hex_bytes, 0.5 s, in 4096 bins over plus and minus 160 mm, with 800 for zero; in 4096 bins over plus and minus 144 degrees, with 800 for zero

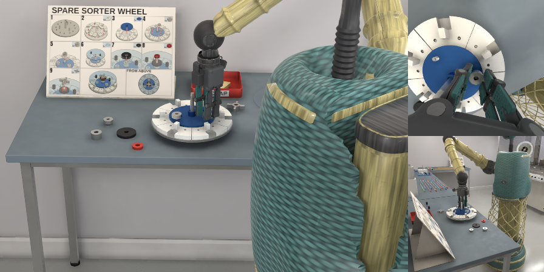R 26 880 1793, 0 100 0, 62 0 -78, 26. Base. Camera 958, 1 47 88, 100 -2 0

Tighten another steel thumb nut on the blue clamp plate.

800800800800801B56FFF800800800
